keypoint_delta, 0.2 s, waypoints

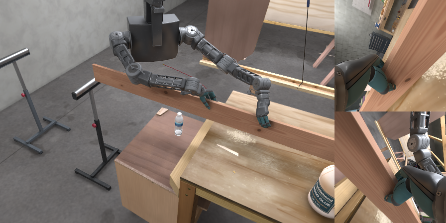R 269 937 1210, 44 87 -23, 47 0 88, 13, tips 15 31 124, 21 59 125, 5 59 125, -12 59 122. L 553 937 1049, 45 86 -24, 48 0 88, 13, tips 15 -31 124, 20 -59 125, 4 -60 125, -13 -60 121. Base. Camera 2079, 1 63 78, 100 -2 0

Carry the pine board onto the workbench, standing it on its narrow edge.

R500496500507500510495500487t503535484i498481492m500492496r501494498 L501496499493499489506499511t500466485i500518492m500509496r501505498 B526529500
